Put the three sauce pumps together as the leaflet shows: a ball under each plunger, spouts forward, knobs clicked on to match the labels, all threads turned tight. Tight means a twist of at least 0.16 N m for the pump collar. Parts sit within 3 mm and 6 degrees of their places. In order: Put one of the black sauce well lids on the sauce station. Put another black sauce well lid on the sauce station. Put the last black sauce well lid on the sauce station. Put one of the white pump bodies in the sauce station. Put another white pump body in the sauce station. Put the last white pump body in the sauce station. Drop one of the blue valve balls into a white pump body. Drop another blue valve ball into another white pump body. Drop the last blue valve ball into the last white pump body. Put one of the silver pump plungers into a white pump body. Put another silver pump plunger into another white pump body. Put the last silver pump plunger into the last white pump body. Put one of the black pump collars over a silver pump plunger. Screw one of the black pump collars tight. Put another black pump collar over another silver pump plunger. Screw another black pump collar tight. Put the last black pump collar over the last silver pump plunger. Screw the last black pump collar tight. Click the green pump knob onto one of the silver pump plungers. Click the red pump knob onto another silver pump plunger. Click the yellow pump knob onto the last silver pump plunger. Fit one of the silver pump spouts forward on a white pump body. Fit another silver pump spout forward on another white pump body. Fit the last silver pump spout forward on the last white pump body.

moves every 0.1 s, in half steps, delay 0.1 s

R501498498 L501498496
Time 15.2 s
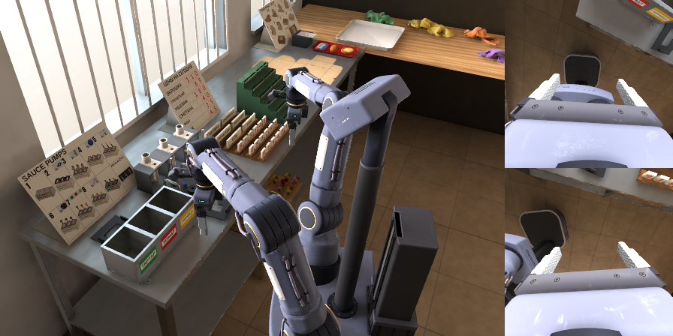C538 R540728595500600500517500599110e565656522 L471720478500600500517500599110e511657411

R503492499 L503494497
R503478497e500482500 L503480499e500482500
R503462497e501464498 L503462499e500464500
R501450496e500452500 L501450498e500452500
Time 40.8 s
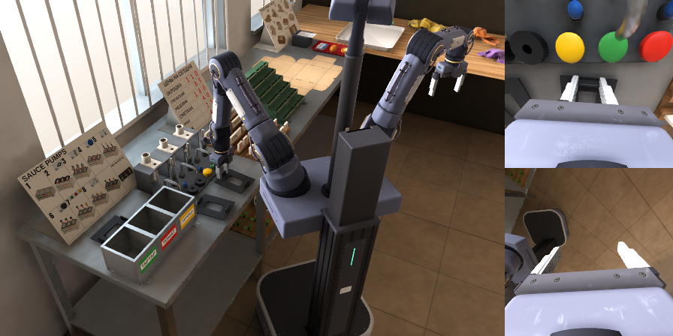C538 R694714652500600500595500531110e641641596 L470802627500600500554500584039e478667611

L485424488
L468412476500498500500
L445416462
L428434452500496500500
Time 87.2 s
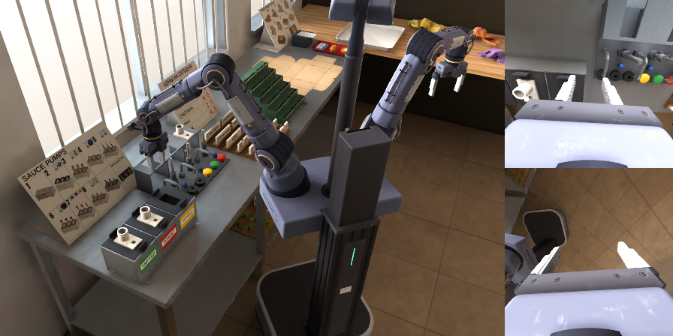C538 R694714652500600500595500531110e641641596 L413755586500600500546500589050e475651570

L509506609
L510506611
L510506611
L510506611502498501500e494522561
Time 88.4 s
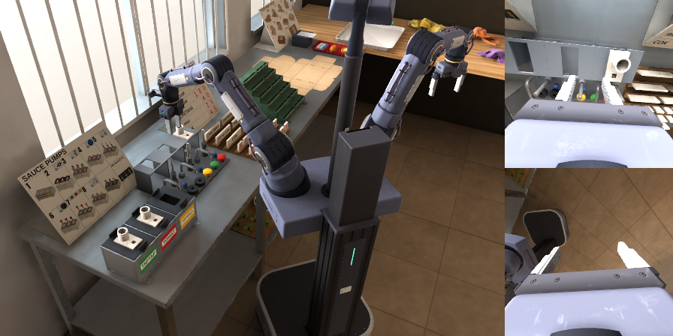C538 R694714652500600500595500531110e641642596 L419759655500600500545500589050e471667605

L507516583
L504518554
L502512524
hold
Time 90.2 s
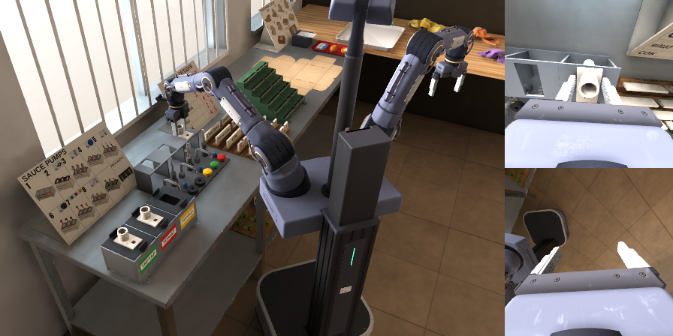C538 R694714652500600500595500531110e641642596 L420775671500600500546500589050e469684619

hold
hold
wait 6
L501480498
L501460498
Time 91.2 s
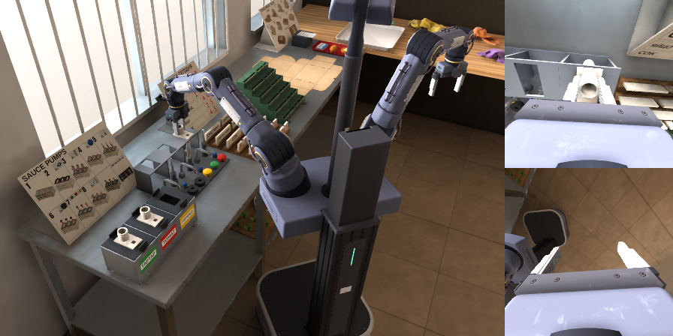C538 R694714652500600500595500531110e641642596 L420775671500600500546500589033e469684619

L501430498
L501412496
L499392496
L496394486
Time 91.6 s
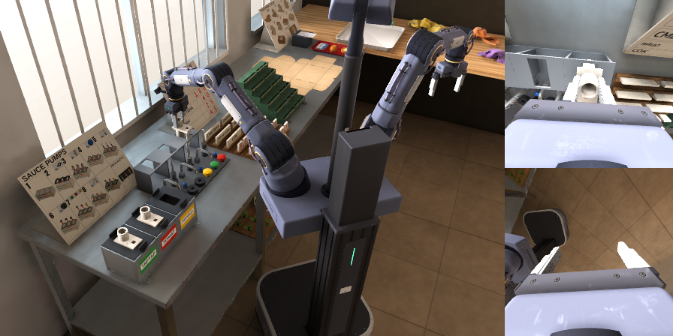C538 R694714652500600500595500531110e641642596 L420760671500600500546500589033e472677615

L480422453501500498500
L465454418
L454476395
L454486393501500498500
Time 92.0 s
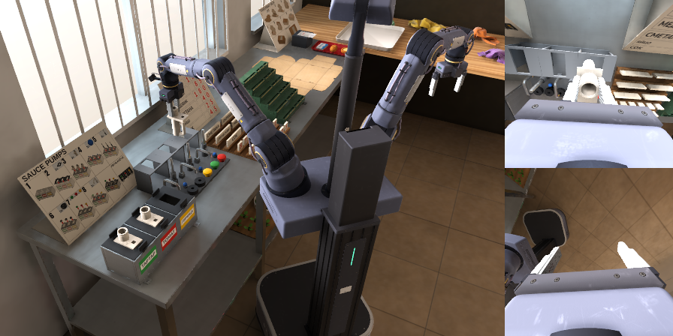C538 R694714652500600500595500531110e641642596 L416746662501600501545499589033e471671609

L456490394
L459488393501500498500
L466486391
L472486386
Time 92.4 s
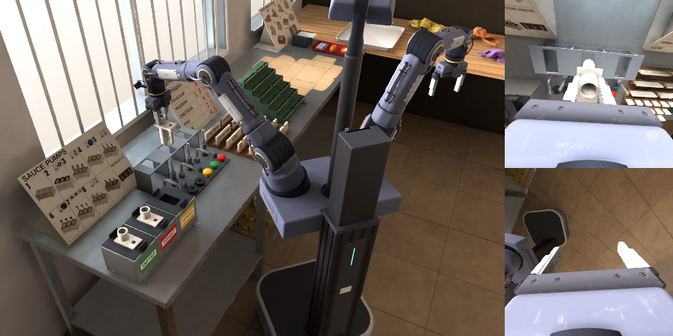C538 R694714652500600500595500531110e641642596 L407744641502600501546498589033e468665597

L481486383500500500500
L489488384501500498500
L499488386
L508486386501500498500
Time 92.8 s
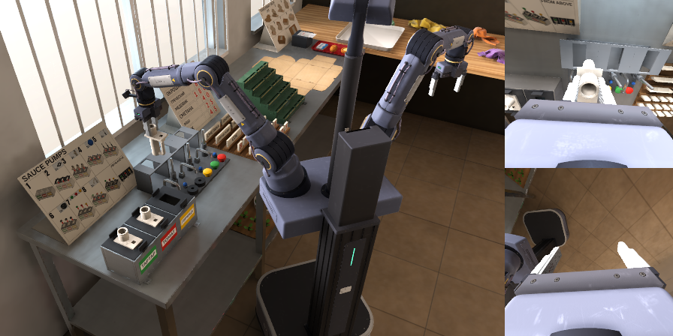C538 R694714652500600500595500531110e641642596 L402742618502600502546497589033e469659585

L518486388
L526486388501500498500
L533488391
L538486390501500498500
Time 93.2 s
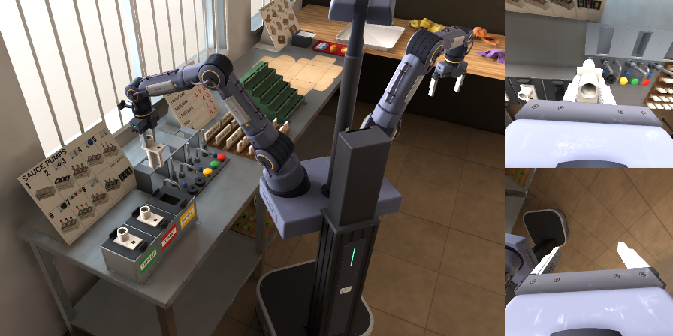C538 R694714652500600500595500531110e641642596 L405739595503600503546496589033e474653573

L543488394
L547490394501500498500
L548504398
L545520406501500498500
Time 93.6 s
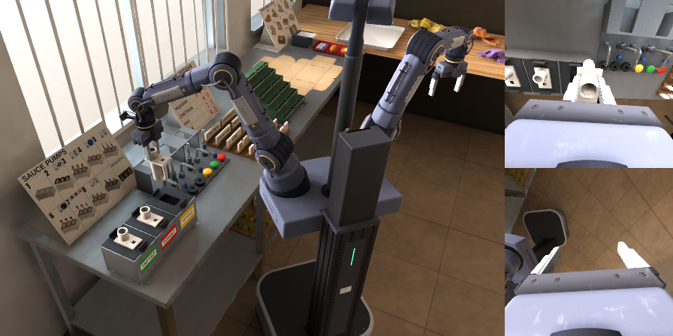C538 R694714652500600500595500531110e641642596 L413737573504600503546495589033e482647563

L531536435
L516540465
L506528489
L501512496
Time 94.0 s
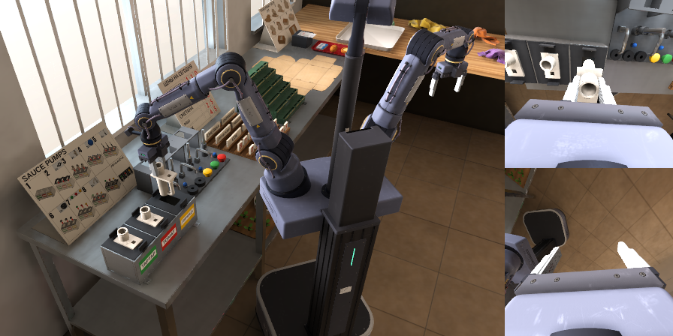C538 R694714652500600500595500531110e641642596 L420743559505600504546494589033e485646560

hold
hold
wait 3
L499498502
hold
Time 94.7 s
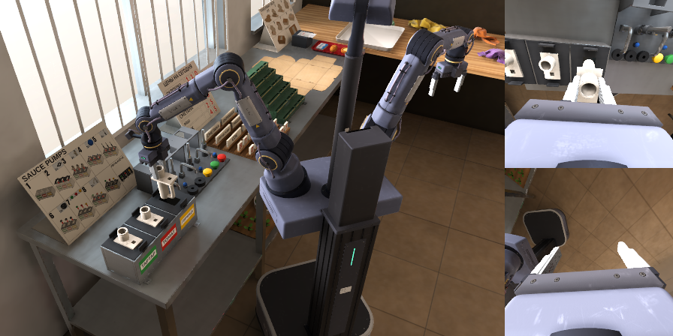C538 R694714652500600500595500531110e641642596 L420745558505600504546494589033e484646560

hold
hold
L502518501500498500500
L504540501
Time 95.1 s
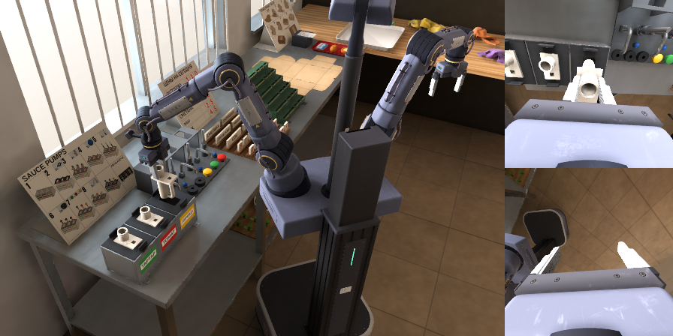C538 R694714652500600500595500531110e641642596 L420745559505600504546494589033e484646560

L504566501
L506580502
L508582503
L508574503
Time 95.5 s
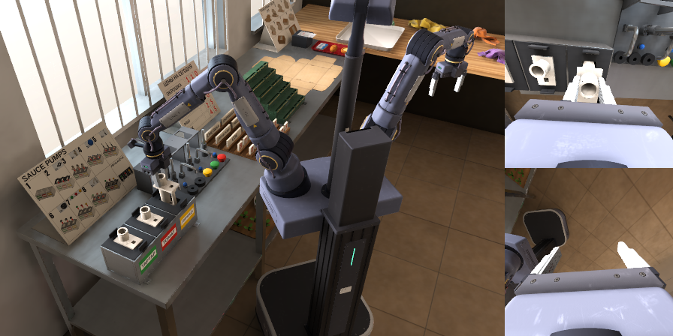C538 R694714652500600500595500531110e641642596 L420757559505600504545494589033e478650563

L506554500
L504534499
L500514500
L496504499
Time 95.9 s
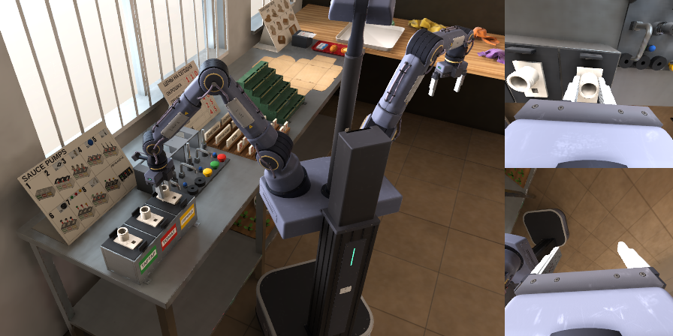C538 R694714652500600500595500531110e641642596 L421769559505600504545494589033e472654566

L492500497
L492502497
L494502498499500502500
L496502501499500504500
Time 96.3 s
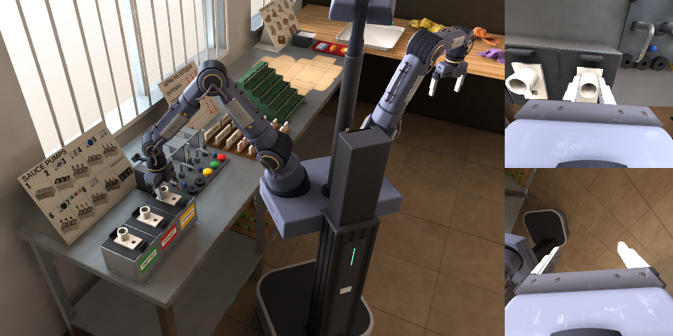C538 R694714652500600500595500531110e641642596 L421770559506600504545494589033e470655566

L497504501495500507500
L501506503495500507500
L504506501497500508500
L504504499
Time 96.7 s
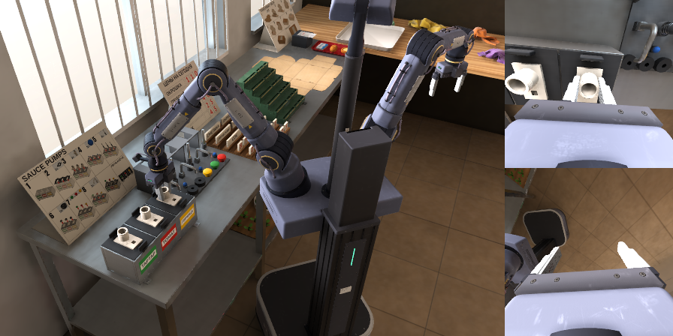C538 R694714652500600500595500531110e641642596 L421771559502600501546498589033e471654567

L504502499499498502500
hold
hold
L501502498500500500517
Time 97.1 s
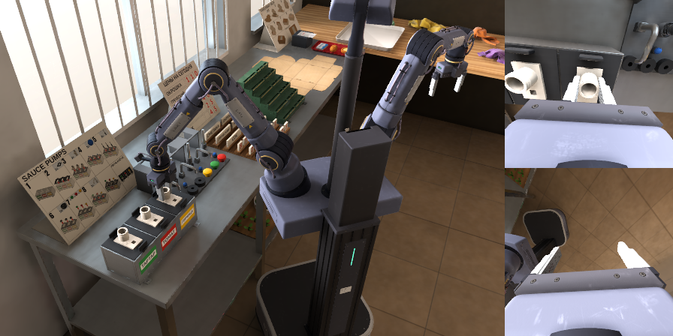C538 R694714652500600500595500531110e641642596 L422772559500600500545499589033e472654567

hold
hold
hold
hold
hold
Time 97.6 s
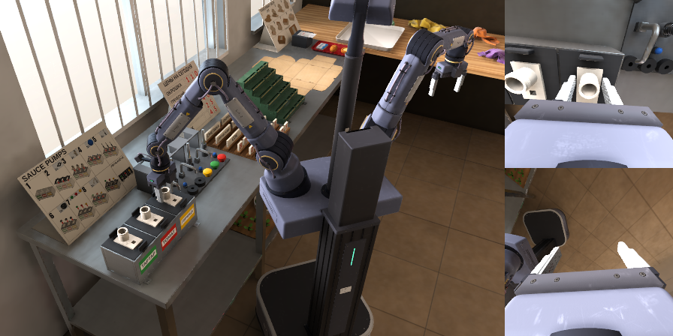C538 R694714652500600500595500531110e641642596 L422772559500600500545500589050e472654567

L502494501
L502476501
L501454503
L502428513500506500500
L506420532500514500500
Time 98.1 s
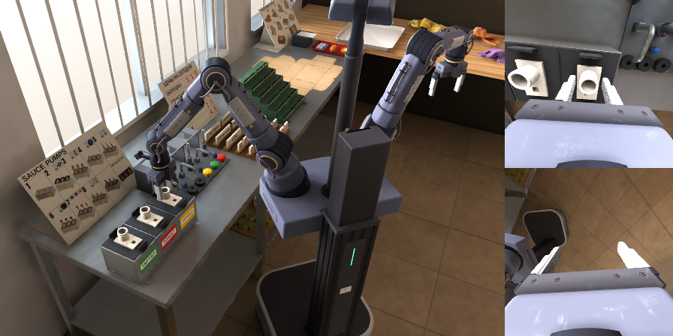C538 R694714652500600500595500531110e641642596 L422767560500600500545500589050e475652566

L511452559500522500500
L516496584500530500481
L518536595501530498500
L519554593501528498500
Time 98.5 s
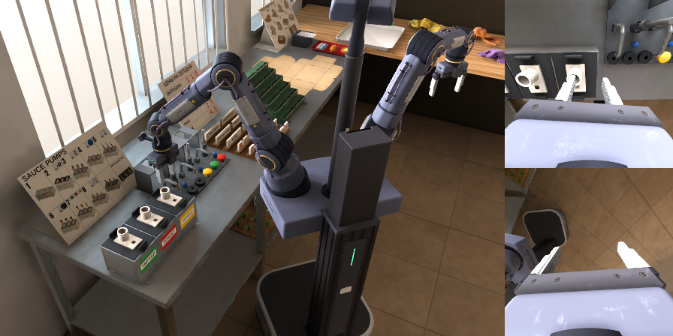C538 R694714652500600500595500531110e641642596 L424758571500600500558500582050e482648564

L519564591500524500500
L517566591500524500500
L516566588500524500500
L517566586502524501500
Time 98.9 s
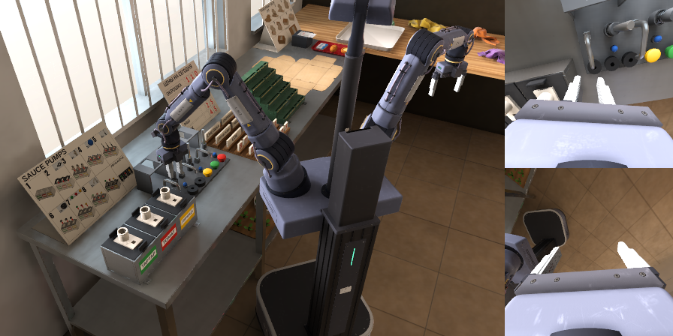C538 R694714652500600500595500531110e641642596 L428772592501600500573499568031e473654576

L516574577502522501500
L513580566502520501500
L509572541500514500500
L505556521499508502500
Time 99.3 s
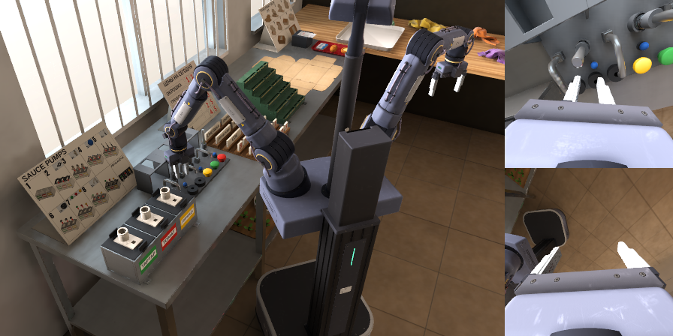C538 R694714652500600500595500531110e641642596 L431786606501600500582499558031e467661585

L502530505
L503510499502502501500
hold
hold
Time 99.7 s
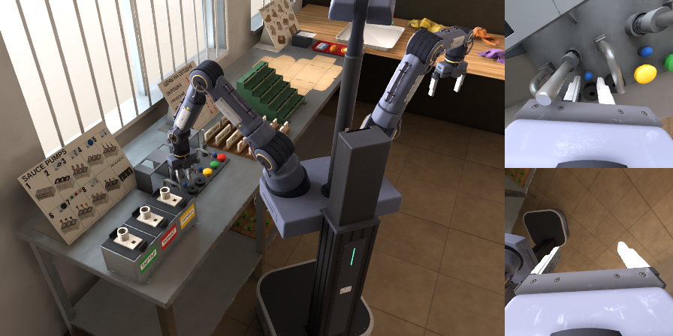C538 R694714652500600500595500531110e641642596 L431794609500600500584500554031e463666590

hold
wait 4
L499512496
L499526496
L499534497
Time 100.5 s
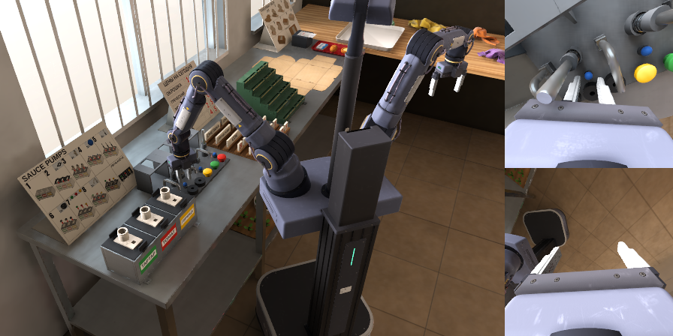C538 R694714652500600500595500531110e641642596 L431794609500600500584500554031e463667590

L498530499
L501520498
hold
hold
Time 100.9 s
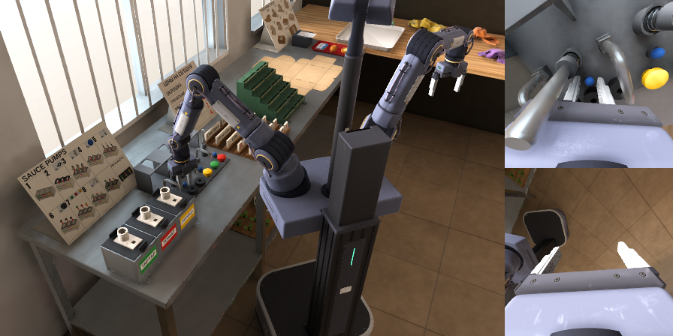C538 R694714652500600500595500531110e641642596 L431800609501600500584500554031e460671592

L500498500500500500478
hold
hold
L501498498
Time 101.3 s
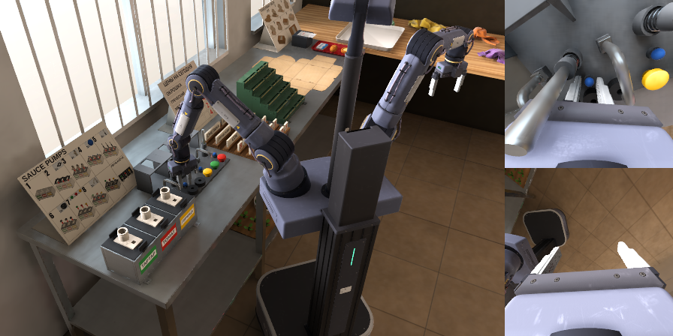C538 R694714652500600500595500531110e641642596 L431800609501600500584499554017e460671592

hold
hold
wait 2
L501480498
L501458498
